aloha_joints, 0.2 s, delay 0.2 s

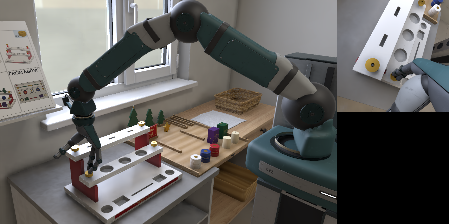R joints 62 53 77 51 136, 363 -543 966, 57 -18 -80, -76 25 -60, 96, tips 15 -12 123, 24 106 124, 7 105 125. Torso joints 740. Base. Camera 763 197 1439, -70 -63 -35, -68 73 3
[1.082, 0.921, 1.343, 0.883, 2.374, 1.00, 0.015, -0.012, 0.123, 0.024, 0.106, 0.124, 0.007, 0.105, 0.125, 0.740, 0.000, 0.000, 0.000]

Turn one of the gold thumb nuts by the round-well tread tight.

[1.082, 0.880, 1.383, 0.871, 2.259, 1.00, 0.015, -0.012, 0.124, 0.023, 0.107, 0.124, 0.006, 0.122, 0.122, 0.739, 0.000, 0.000, 0.000]
